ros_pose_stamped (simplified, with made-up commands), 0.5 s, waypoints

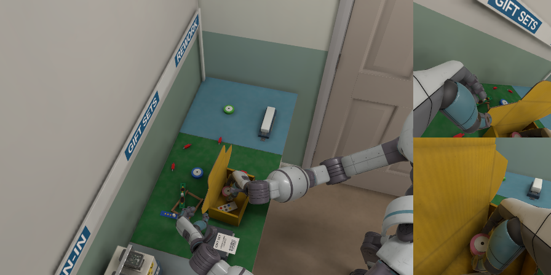R 782 94 37, 42 18 -89, 40 -92 0, 32, tips 21 22 153, 22 92 155, 9 56 78. L 811 322 189, 5 -83 -56, -100 -5 -2, 34, tips 22 -31 153, 30 -85 155, 6 -85 154. Camera 378 973 1686, 30 -53 -79, -90 -43 -5
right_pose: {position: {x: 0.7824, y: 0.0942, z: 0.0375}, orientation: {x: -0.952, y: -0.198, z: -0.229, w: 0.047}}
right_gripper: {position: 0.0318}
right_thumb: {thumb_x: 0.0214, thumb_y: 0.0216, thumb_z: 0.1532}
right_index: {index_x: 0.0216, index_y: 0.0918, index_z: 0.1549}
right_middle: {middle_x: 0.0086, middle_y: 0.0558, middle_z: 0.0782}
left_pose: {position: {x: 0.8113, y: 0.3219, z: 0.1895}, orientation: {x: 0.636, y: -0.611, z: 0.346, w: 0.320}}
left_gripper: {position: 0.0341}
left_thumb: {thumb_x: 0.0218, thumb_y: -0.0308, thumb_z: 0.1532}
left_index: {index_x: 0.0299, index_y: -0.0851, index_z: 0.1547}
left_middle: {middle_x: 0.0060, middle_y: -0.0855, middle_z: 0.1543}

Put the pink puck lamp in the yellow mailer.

right_pose: {position: {x: 0.7823, y: 0.0938, z: 0.0252}, orientation: {x: -0.951, y: -0.198, z: -0.230, w: 0.047}}
right_gripper: {position: 0.0170}
right_thumb: {thumb_x: 0.0225, thumb_y: 0.0271, thumb_z: 0.1527}
right_index: {index_x: 0.0221, index_y: 0.0873, index_z: 0.1544}
right_middle: {middle_x: 0.0086, middle_y: 0.0558, middle_z: 0.0781}
left_pose: {position: {x: 0.8114, y: 0.3218, z: 0.1897}, orientation: {x: 0.636, y: -0.611, z: 0.347, w: 0.320}}
left_gripper: {position: 0.0343}
left_thumb: {thumb_x: 0.0217, thumb_y: -0.0305, thumb_z: 0.1532}
left_index: {index_x: 0.0298, index_y: -0.0849, index_z: 0.1546}
left_middle: {middle_x: 0.0060, middle_y: -0.0849, middle_z: 0.1542}
